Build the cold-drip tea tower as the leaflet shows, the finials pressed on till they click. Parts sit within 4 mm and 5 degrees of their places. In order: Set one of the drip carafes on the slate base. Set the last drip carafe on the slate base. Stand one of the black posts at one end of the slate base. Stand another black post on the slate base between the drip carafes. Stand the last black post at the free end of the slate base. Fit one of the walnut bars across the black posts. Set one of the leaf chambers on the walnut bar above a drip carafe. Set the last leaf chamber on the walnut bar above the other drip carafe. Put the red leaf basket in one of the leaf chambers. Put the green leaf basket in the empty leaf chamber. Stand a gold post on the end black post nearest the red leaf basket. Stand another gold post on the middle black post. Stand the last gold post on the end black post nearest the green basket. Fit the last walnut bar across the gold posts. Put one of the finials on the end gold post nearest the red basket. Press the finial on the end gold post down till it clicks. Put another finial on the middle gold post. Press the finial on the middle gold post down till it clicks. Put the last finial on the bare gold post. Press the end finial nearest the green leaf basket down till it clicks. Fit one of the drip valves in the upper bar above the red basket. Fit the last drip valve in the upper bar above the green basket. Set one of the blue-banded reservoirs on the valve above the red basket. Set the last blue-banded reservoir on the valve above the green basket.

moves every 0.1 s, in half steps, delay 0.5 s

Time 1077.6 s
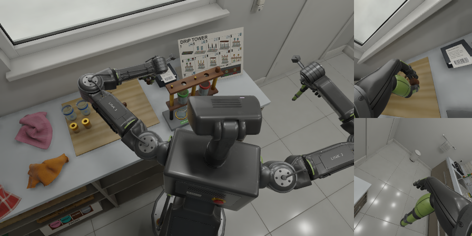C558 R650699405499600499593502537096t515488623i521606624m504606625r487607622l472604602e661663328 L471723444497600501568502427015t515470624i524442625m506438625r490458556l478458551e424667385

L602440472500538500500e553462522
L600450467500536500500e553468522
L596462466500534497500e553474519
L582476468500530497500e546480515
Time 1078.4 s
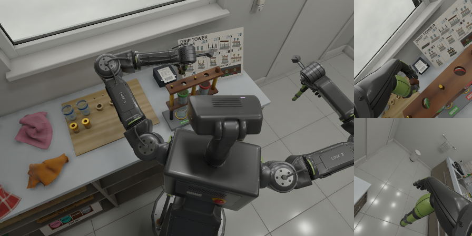C558 R650699405499600499593502537096t515488623i521606624m504606625r487607622l472604602e661663328 L512697437497600502519503402015t515470624i524442625m506438625r490458556l478458551e443651394

hold
hold
hold
L496498498
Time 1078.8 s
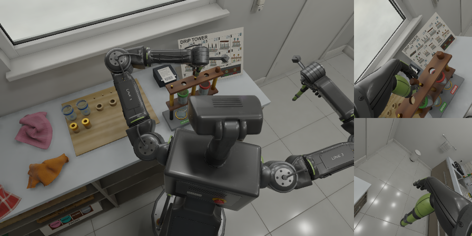C558 R650699405499600499593502537096t515488623i521606624m504606625r487607622l472604602e661663328 L527693432497600503503503400015t515470624i524442625m506438625r490458556l478458551e451647397

hold
L496500498
Li498508497m500506498
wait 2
L499504496
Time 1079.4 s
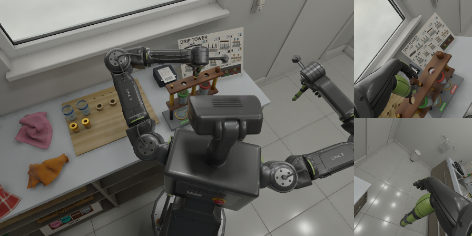C558 R650699405499600499593502537096t515488623i521606624m504606625r487607622l472604602e661663328 L526693432498600502503503400015t515470624i524442625m506438625r490458556l478458551e451648397

L499512496
L499516496
L499514496
hold
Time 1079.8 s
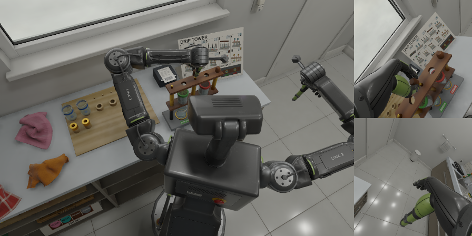C558 R650699405499600499593502537096t515488623i521606624m504606625r487607622l472604602e661663328 L526694432498600502503503400015t515470624i524443625m506438625r490458556l478458551e450648397

hold
hold
L499498499
L499500499
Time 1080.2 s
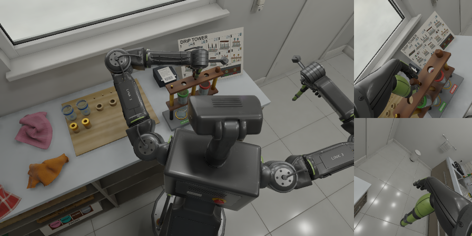C558 R650699405499600499593502537096t515488623i521606624m504606625r487607622l472604602e661663328 L526696431498600503503503400015t515470624i524443625m506438625r490458556l478458551e451649397

L499502499
L499504499
L499506499
L499506499
L496508498
L496510498
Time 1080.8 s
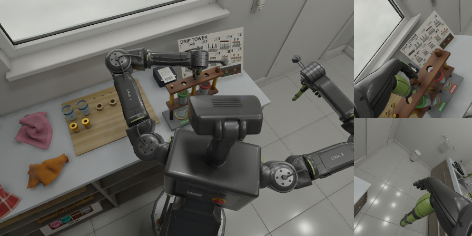C558 R650699405499600499593502537096t515488623i521606624m504606625r487607622l472604602e661663328 L526697431498600502503503400015t515470624i524443625m506438625r490458556l478458551e451649398

L499510499
L499510499
L497508497
hold
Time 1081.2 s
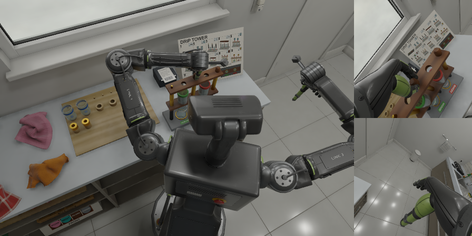C558 R650699405499600499593502537096t515488623i521606624m504606625r487607622l472604602e661663328 L527699431498600502502503400015t515470624i524443625m506438625r490458556l478458551e451650398

L496504498
hold
L497498500500500500500
hold
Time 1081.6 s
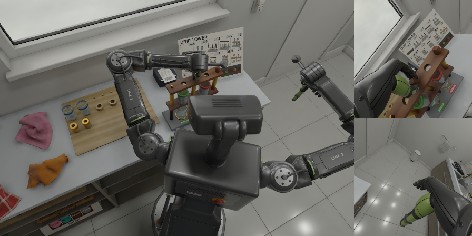C558 R650699405499600499593502537096t515488623i521606624m504606625r487607622l472604602e661663328 L527701432498600503503503400015t515470624i524443625m506439625r490458556l478458551e451651399

L497500497
hold
hold
hold
L496498498t500489497m500505498
